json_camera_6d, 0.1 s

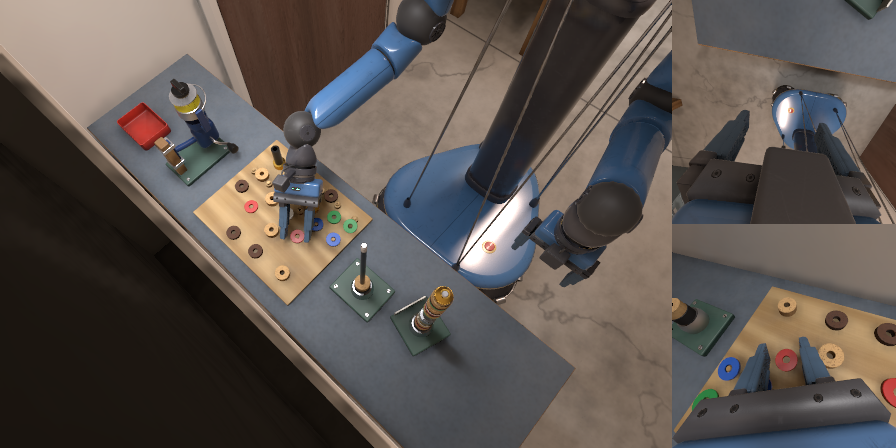R -88 22 928, -9 94 33, -99 -13 11, 42. L 384 67 787, 5 39 92, -72 -63 30, 94. Base. Camera 892, -5 -39 -92
{"right": {"position": [-0.088, 0.022, 0.928], "rotation": [-0.145, 0.314, -0.938, -0.985, -0.131, 0.108], "gripper": 0.042}, "left": {"position": [0.384, 0.067, 0.787], "rotation": [-0.695, 0.673, -0.253, -0.717, -0.627, 0.304], "gripper": 0.094}, "base": [0.000, 0.000, 0.000]}

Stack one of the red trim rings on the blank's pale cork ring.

{"right": {"position": [-0.087, 0.024, 0.933], "rotation": [-0.145, 0.313, -0.939, -0.985, -0.132, 0.108], "gripper": 0.042}, "left": {"position": [0.384, 0.067, 0.787], "rotation": [-0.695, 0.673, -0.253, -0.717, -0.627, 0.304], "gripper": 0.094}, "base": [0.000, 0.000, 0.000]}
